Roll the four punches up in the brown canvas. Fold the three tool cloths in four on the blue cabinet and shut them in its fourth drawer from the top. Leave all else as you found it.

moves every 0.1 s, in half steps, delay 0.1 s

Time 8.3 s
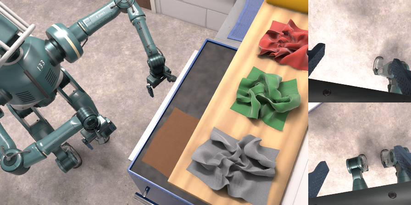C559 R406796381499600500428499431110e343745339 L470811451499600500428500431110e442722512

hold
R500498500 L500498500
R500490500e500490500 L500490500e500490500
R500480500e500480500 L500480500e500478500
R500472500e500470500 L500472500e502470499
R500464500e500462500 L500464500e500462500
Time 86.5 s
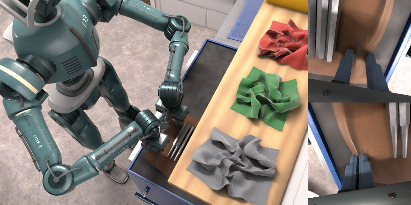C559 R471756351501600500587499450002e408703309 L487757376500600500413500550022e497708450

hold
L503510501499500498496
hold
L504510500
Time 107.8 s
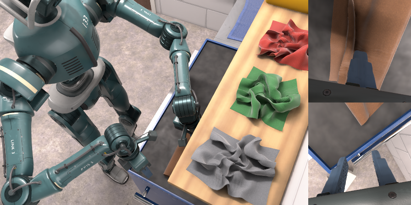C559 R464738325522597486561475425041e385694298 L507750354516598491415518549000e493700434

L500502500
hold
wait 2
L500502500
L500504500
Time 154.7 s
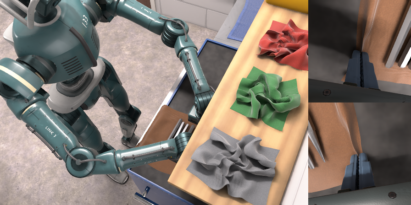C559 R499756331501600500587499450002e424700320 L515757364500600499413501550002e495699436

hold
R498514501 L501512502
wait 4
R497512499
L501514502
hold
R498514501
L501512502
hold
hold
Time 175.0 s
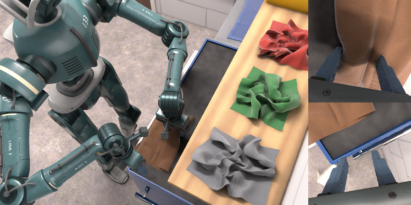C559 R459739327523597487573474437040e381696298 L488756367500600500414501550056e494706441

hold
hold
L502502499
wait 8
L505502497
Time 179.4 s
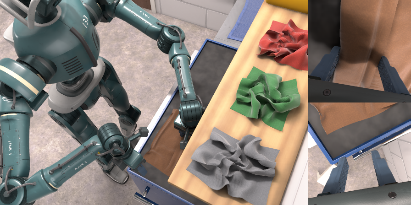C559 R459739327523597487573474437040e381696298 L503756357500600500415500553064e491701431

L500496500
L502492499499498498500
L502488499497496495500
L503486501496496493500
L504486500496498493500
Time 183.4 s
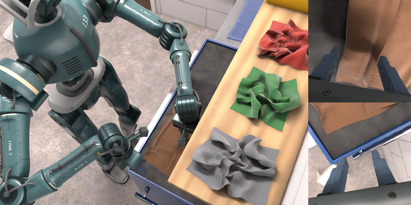C559 R459739327523597487573474437040e381696298 L504751357507600496414508550064e493699433

hold
hold
hold
hold
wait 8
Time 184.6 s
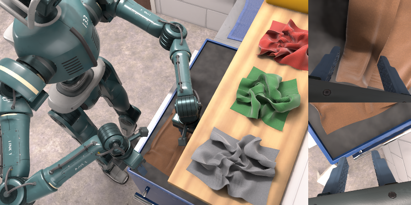C559 R459739327523597487573474437040e381696298 L504751357507600496414508550064e493699433

hold
hold
hold
hold
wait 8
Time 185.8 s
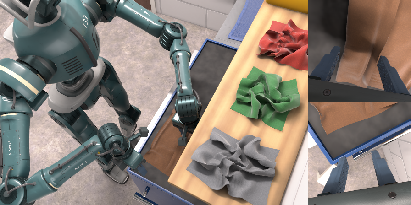C559 R459739327523597487573474437040e381696298 L504751357507600496414508550064e493699433

hold
hold
hold
hold
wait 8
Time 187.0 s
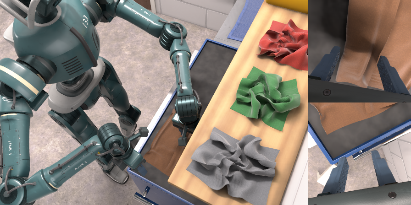C559 R459739327523597487573474437040e381696298 L504751357507600496414508550064e493699433

hold
hold
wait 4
R503504510502498503497 L493494508500498500495
R508508521502494508494 L486488520500498500485
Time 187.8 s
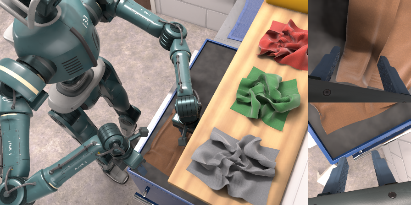C559 R460739327522597488574475437040e382696298 L503750357507600496413508549061e493700434

R512512532504490511500 L479486531501500502500
R513516539506488515496 L472486539502500503488e517502534
R513516539506488515500 L468492544502500503500e518504538
R514516536505490513500 L467498542502500503493e513508534
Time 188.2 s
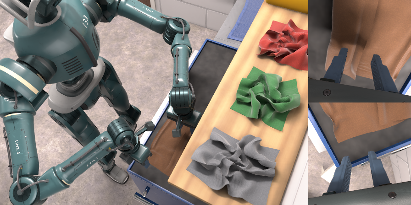C559 R462742335513599493581486443030e391698300 L497747365505600497413506549040e497700442

R513516534504492511500 L467502542505500504500
R512518532506494510495 L470502543503500505493
R510518529506494510500 L468504544503500505500
R509516527506494510500 L468506544502500503497
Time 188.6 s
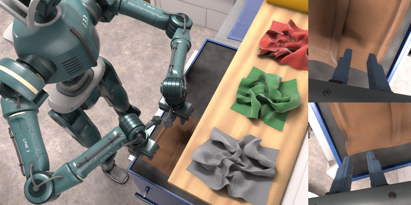C559 R465746342504600497585495447025e399701304 L490748375502600499413503549026e499703449

R508514521504494507500 L474506536502500503500
R505510516503496505500 L482506524
L491504512
R501502502
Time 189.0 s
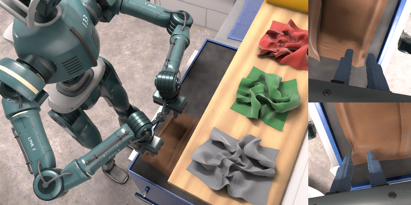C559 R466748346500600500587500450025e402702306 L486749381501600500413501549023e499705454

hold
hold
R498502497 L503502505
R496506493 L510506513
R494512490 L513512518501500502500
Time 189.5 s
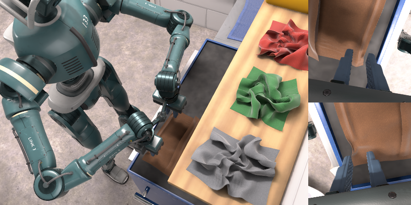C559 R466749345500600500586500450025e401702305 L486749382501600500413501549023e499706456

R492516491500498500500 L514516520501502502500
R493520492 L512522516
R496522493 L509524511
R497520495 L505520504
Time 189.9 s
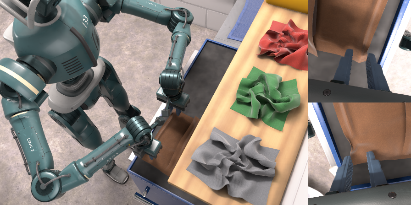C559 R464752343500600500587500451025e399704305 L489753386500600500414500550023e500707460

R499516498 L503516501
R500508500 L501510502
hold
R500500500500500500497
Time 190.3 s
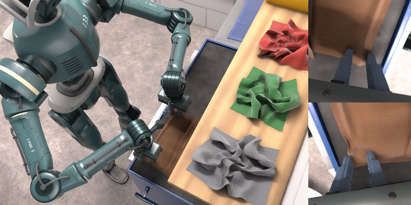C559 R464755343500600500587500450025e399705305 L490756386500600500414500550023e499708460

hold
hold
hold
hold
hold
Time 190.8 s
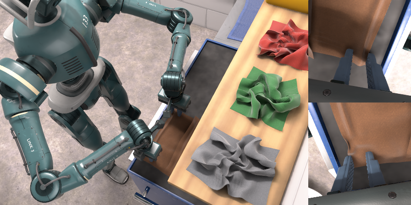C559 R464755343500600500587500450022e399705305 L490756386500600500414500550023e499708460

hold
hold
hold
hold
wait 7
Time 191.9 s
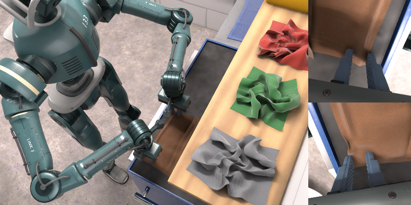C559 R464755343500600500587500450022e399705305 L490756386500600500414500550023e499708460

hold
hold
hold
hold
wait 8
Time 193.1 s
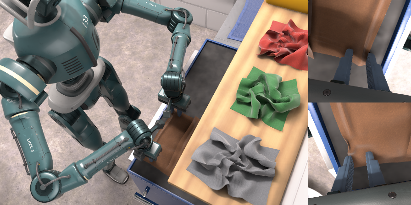C559 R464755343500600500587500450022e399705305 L490756386500600500414500550023e499708460

hold
R500502500 L500502500
R500506500 L500506500
R500510500 L500510500
R500510500 L500510500
R500512500 L500512500
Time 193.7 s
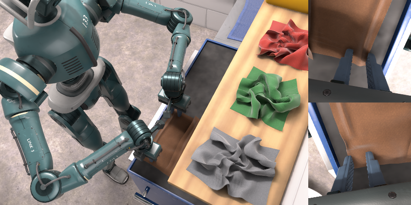C559 R464756343500600500587500450022e398705305 L490757386500600500414500550023e499709460

hold
R500510500 L500510500
hold
hold
hold
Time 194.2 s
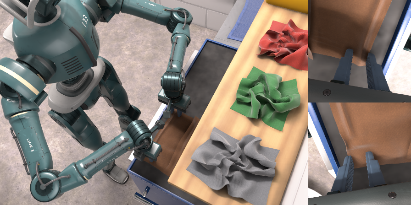C559 R464756343500600500587500451022e399705305 L490757386500600500414500550023e499709460

R500510500500500500497 L500508500501500502495
L502508499
hold
L502510499
R502510499500500500497 L502510499500500500497
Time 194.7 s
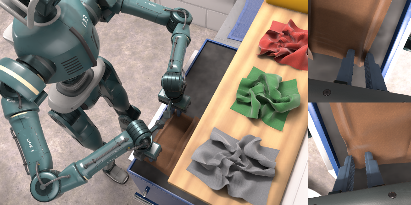C559 R464756343500600500587500451019e398705305 L490757386499600500414499550018e499709460

hold
L502508499
R501510497
R502510496500500500496 L502510499500500500497
hold
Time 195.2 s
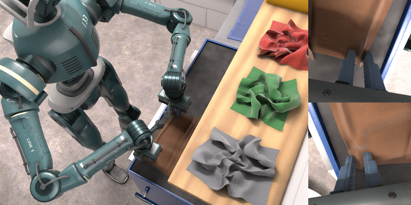C559 R464756343500600500587500451013e398705305 L490757386500600500414500550013e499709460

L503510501
hold
R503510498500502500497 L502510499502500499497
L503510498502500499497
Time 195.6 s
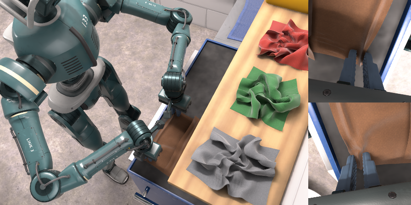C559 R465756343501600500587500450009e399705305 L490757386500600500414500551010e499709460

hold
R501510497
R501510497498500501497 L503510501501498502497
R502510496 L503510501501498502505
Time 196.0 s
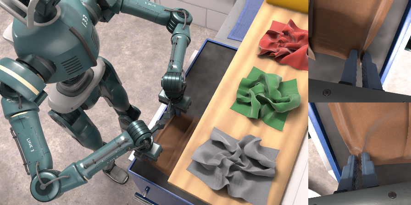C559 R465756343501600500587499450003e399705305 L490757386500600500413500550005e499709460

R502510496501500502506 L503510501500500500503
hold
hold
R500510500500500500497
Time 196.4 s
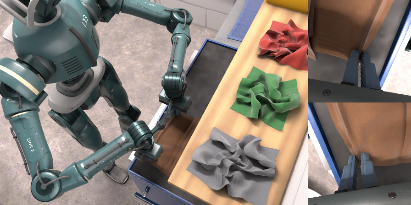C559 R465756342500600500587500450008e399705305 L490757386500600500414500550006e499709460

hold
R499510498498500501506
hold
hold
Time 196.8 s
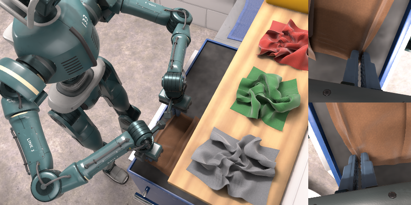C559 R465756342501600500587499450008e399705305 L490757386500600500413500550006e499709460

R498512501501500502495 L503510501502500499495
R500512500
R501510497 L502510499
R501510497 L502510499501500502500
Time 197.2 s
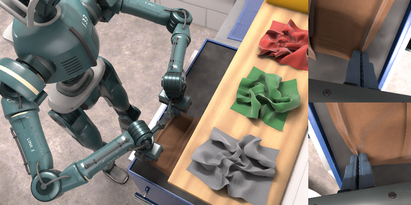C559 R465756343500600500587500451002e399705305 L490757386500600500413500550002e499708460

hold
hold
hold
hold
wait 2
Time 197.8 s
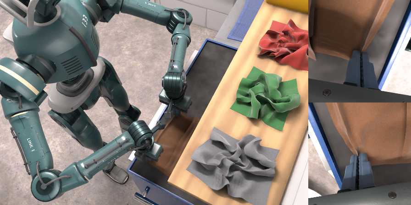C559 R465756343500600500587500451002e399705305 L490757385500600500413500550002e499709460

hold
hold
hold
hold
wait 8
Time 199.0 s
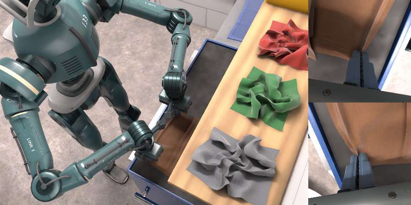C559 R465756343500600500587500451002e399705305 L490757385500600500413500550002e499709460

hold
hold
hold
hold
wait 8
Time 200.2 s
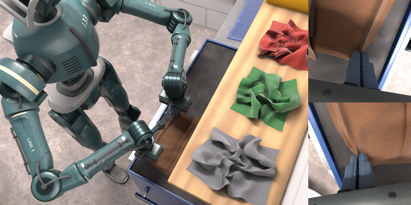C559 R465756343500600500587500451002e399705305 L490757385500600500413500550002e499709460

hold
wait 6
R501502497 L502502499
R504494495 L504494500
R506484494 L506484499
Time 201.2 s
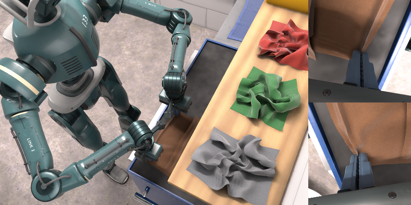C559 R465756342500600500587500450002e399705305 L491757385500600500413500550002e499708460

R507476496 L506476499
R509476495 L505476497
R511478491 L509478495
R510478490 L513478495
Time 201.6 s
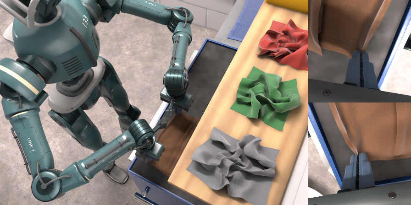C559 R467751341500600500587500450002e401703305 L492752385500600500413500550002e500706459

R510478490500502500500 L513478495
R511480491 L513480495
R513482490 L515482494
R515484489 L518482494
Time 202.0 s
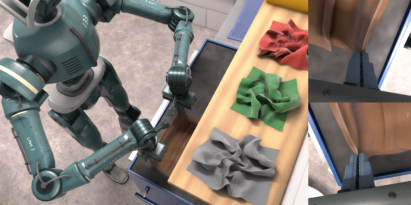C559 R470746339500600500586500450002e402700305 L496746383500600500414500550002e501703457

R516484488 L519482493
R515484487 L520484491
R517484486 L520486491
R520488486 L520488491
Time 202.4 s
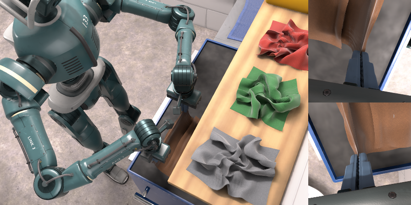C559 R473742336500600500586500450002e405698306 L499743382499600500414499550002e501701455

R520494486 L522492490499498498500
R520498486497500499500 L523496489498498497500
R521500485495500496500 L523500489497500495500
R523502484494500494500 L525502488498500492500
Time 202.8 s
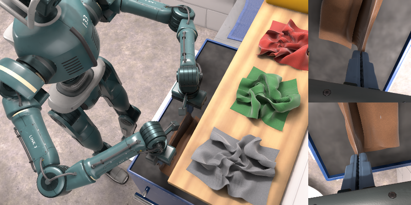C559 R478741334501600499586499450002e408697307 L504742379501600499413501550002e501699454

R523504484496500493500 L525504488498500492500
R522504482496500493500 L525504488496500493500
R521506485496500493500 L525506488496500493500
R521508485495500496500 L523508489499500494500
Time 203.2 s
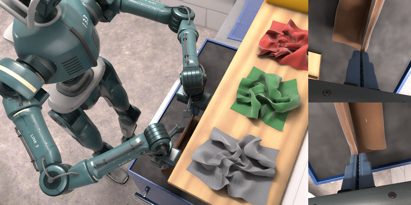C559 R483741330506600497586493450002e409697308 L509742376506600496413507550002e501699452

R520510486495500496500 L523508491499500494500
R518512487497500495500 L520512491497500495500
R515516487497500495500 L518516492497500495500
R514522488495500496500 L518520492496500493500
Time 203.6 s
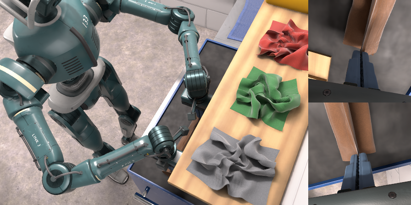C559 R488743328510599495586489450002e410698309 L514744374509599494414511549002e500699451

R513524490495500496500 L517522493499500494500
R511520491497500495500 L514522496500500496500
R507514492 L510516497498500497500
R501508495 L504510500
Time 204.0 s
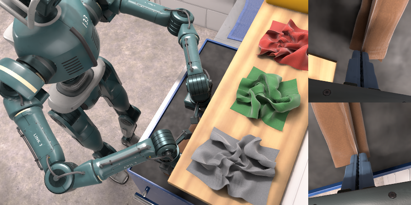C559 R491748326513599493586485451002e411700309 L517748372513599493414515550002e500700450

L504504502
hold
R499502498
hold
R501504497497502499500 L504502502501498497500
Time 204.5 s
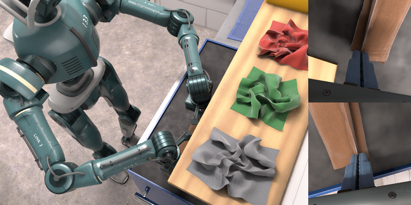C559 R491748326513599493586485451002e411700309 L517749371513599492414515549002e500701450

R503504498496502498500 L504502500500498496500
R507504496495500496500 L508504498500500496500
R509506495495500496500 L510506497499500494500
R509508495495500496500 L511506496499500494500
